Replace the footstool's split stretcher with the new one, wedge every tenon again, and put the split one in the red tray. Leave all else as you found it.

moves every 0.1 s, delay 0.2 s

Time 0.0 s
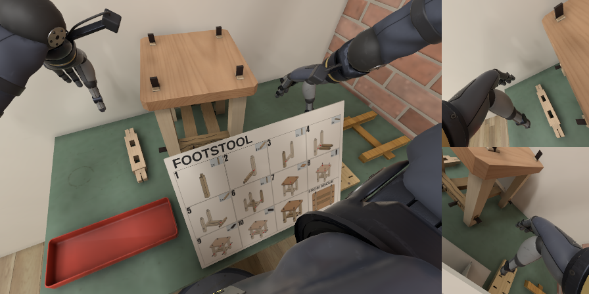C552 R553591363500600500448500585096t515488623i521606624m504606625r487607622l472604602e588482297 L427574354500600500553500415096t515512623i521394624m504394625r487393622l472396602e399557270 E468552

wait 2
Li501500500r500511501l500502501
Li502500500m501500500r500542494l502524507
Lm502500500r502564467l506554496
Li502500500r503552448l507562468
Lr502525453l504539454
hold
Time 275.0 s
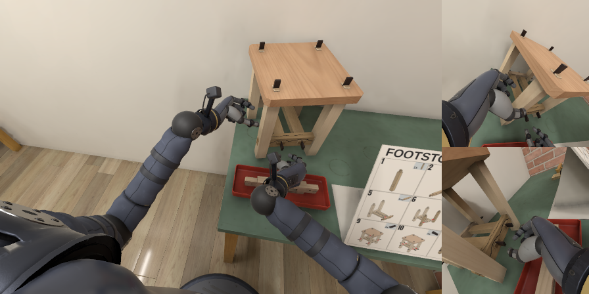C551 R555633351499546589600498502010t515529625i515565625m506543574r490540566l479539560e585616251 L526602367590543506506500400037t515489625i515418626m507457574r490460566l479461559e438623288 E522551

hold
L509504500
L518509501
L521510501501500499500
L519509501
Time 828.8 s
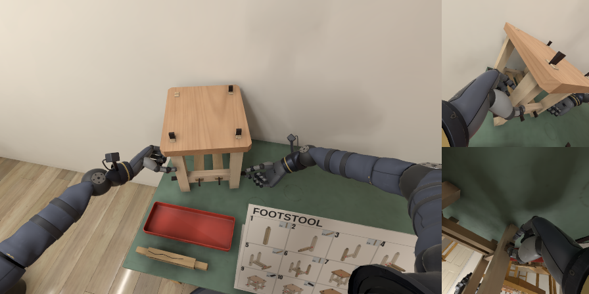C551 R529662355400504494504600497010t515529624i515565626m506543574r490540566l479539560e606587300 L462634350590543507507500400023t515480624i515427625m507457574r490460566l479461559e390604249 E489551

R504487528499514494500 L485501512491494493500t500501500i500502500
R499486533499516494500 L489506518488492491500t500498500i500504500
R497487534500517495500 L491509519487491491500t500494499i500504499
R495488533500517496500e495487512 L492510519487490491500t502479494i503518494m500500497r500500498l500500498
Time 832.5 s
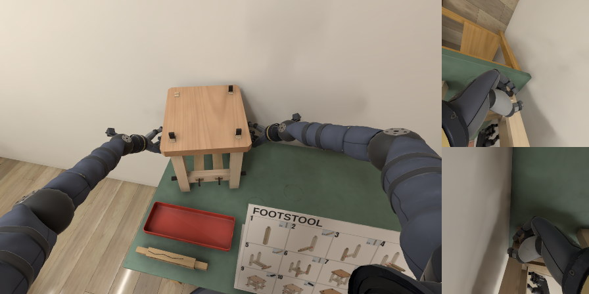C551 R530654407429511569508599492010t515529624i515565626m506543574r490540566l479539560e591579316 L445654401556505583502400504011t515472624i515435625m506457574r490460566l478461559e418592289 E489551

R500515500e500515500 L500515500e499516500
R500506500 L500506500e500508500
R500500500
hold
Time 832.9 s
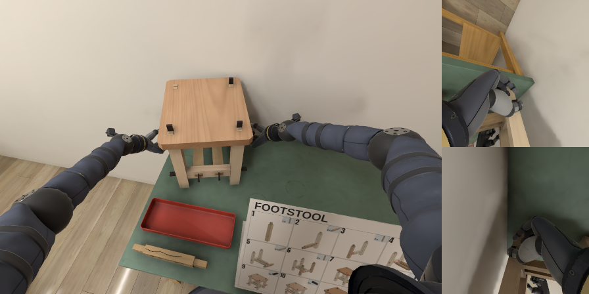C551 R530654406429511569508599492010t515529624i515565626m506543574r490540566l479539560e591578316 L445654401556505583502400505011t515472624i515435625m506457574r490460566l478461559e418592289 E489551

L500501499
hold
R499500500 L501500500
R493500500 L506500501
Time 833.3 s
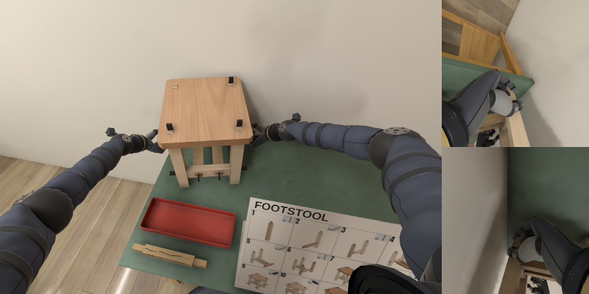C551 R530653407429511569508599492010t515529624i515565626m506543574r490540566l479539560e591578316 L445654401556505583502400504011t515472624i515435625m506457574r490460566l478461559e418592289 E489551

R486500501501499500500 L512500501
R484500500 L514500501
R488500500 L512500501
R493499500 L511500501
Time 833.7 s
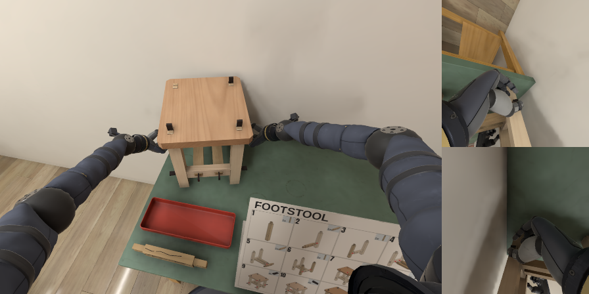C551 R527653407428511569508599493010t515529624i515565626m506543574r490540566l479539560e589579317 L448654401556505583502400504011t515472624i515435625m506457574r490460566l478461559e419592290 E489551

L510500500
R500500499 L506499500
hold
hold
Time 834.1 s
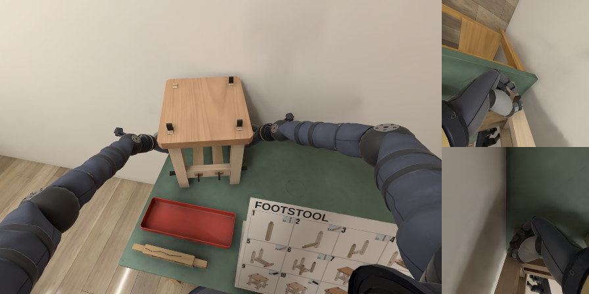C551 R523653407428511569508599493010t515529624i515565626m506543574r490540566l479539560e587578318 L452654401556505583502400504011t515472624i515435625m506457574r490460566l478461559e421592290 E489551

hold
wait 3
L499500500
hold
hold
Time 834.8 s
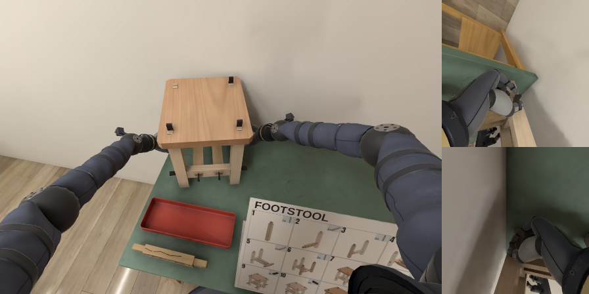C551 R523654407428511569508599493010t515529624i515565626m506543574r490540566l479539560e587578318 L453654401556505583502400504011t515472624i515435625m506457574r490460566l478461559e420592290 E489551

hold
Rt500505500i501494500 Lt500495500i501505500
hold
Rt500505500i501494500
Rt500505500i501494500 Lt500496500i500505500
Rt500504500i501494500 Lt500497500i500504500
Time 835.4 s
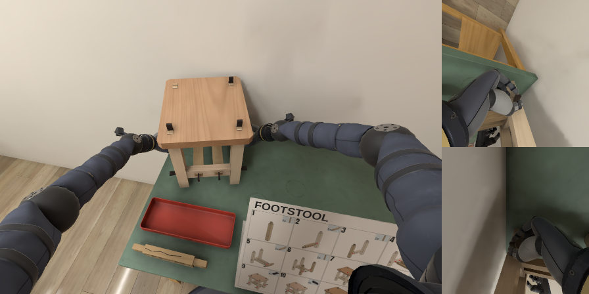C551 R523654407428511569508599493005t515532624i516561626m506543574r490540566l479539560e587578318 L453654401556505583502400505006t515468624i516439625m506457574r490460566l478461559e420592290 E489551

Rt499504500i500494500 L500500500t499497500i500505500
Rt499505500i500494499 Lt500496500i501505500
Rt501512496i502487495m500500499r500500498l500500499 Lt500496500i501505500
Rt503525489i505475487m500500497r500500497l501500497 Lt500499500i500503500
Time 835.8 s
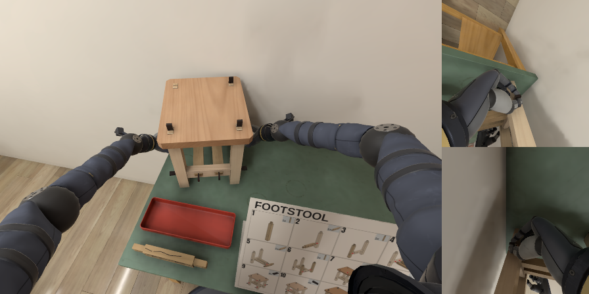C551 R523654407428511569508599493000t515536625i516555626m506543574r490540566l479539560e587578318 L453654401556505583502400504000t515465624i516444626m506457574r490460566l478461559e421592290 E489551

Rt505535482i507467480 Lt501487495i502513494m500500498r500500499l501500499
Rt505533482m500500497r500500497 Lt503475489i505525487m500500497r500500497l501500497
Rt505534483i507467481m500500497r500500497l501500498 Lt505466482i507531480m500500497
Rm500500497l500500498 Li506530482m500500497r500500497
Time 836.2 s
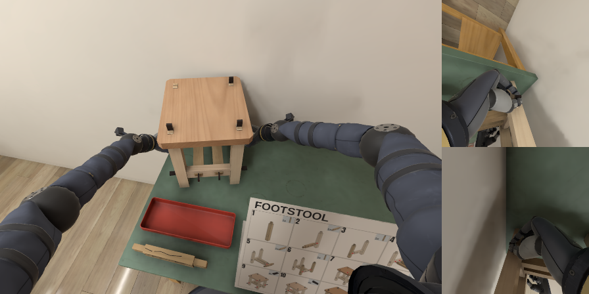C551 R523653407428510569508599493000t515538624i517553625m506543572r490540564l479539557e587578318 L453654401556505583502400504000t515464625i516447626m506457574r490460566l479461559e421592290 E489551

Rm500500497r500500497l500500498 Li507531482m500500497r500500497l500500498
Rm500500497r500500497l500500498 Lt504468484m500500497l500500498
Lm500500497r500500497l501499498
Rt505533483m500500497r500501497l500501498 Li507532481m500500497r500500497l501499498
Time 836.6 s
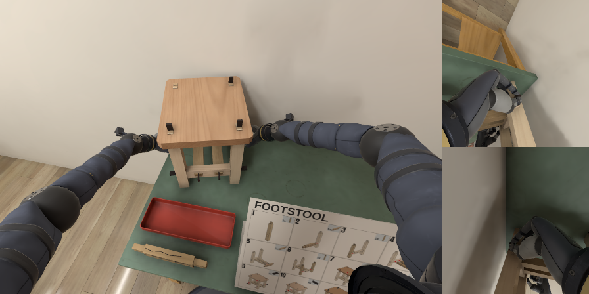C551 R523653407428510569508599493000t515538624i516553626m506543568r490540561l479539555e587578318 L453654402556505583502400504000t515461623i517447625m506456570r490460562l479461556e421592291 E489551

hold
Lm500500497r500499498l500500498
R499500500m500501498r499501499l500501499 L501500499
R497499500 L503500500
R496499500 L503499500m500499498r499499499l500499499
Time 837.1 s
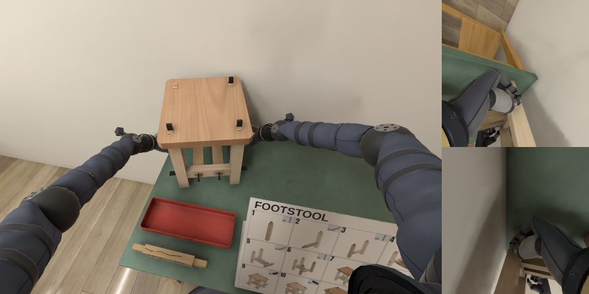C551 R523653407428510569508599493000t515538624i516553626m506543564r490540557l479540552e587578318 L453654401556505583502400505000t515461624i516447625m507456565r491460558l479460553e421592291 E489551

Rm500501499r500502499l500501499 L503499500
hold
Lr500499499l500499499
hold
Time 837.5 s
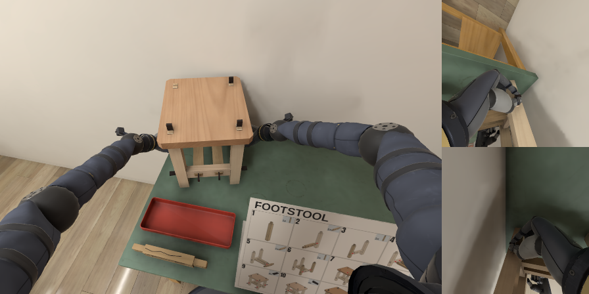C551 R522653406428511569508599493000t515539624i516553626m506545563r490542556l478542551e587578319 L453654401555505583502400505000t515461624i516447625m507455563r490459557l479459552e420592290 E489551

R499500500 L502501500
R498500500 L503501500
R497499500 L504500500
R496499500 L504500500
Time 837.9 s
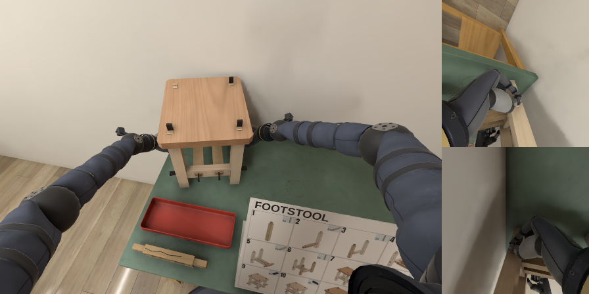C551 R522653407428511569508599493000t515539624i516553626m506545562r490543556l478542551e587578319 L454654402556505583502400504000t516462624i517447625m507455563r490458556l478458551e421592291 E489551

R496500500500500500500 L504500500
R496500500
R495499500 L503501500
L503501500500500500500
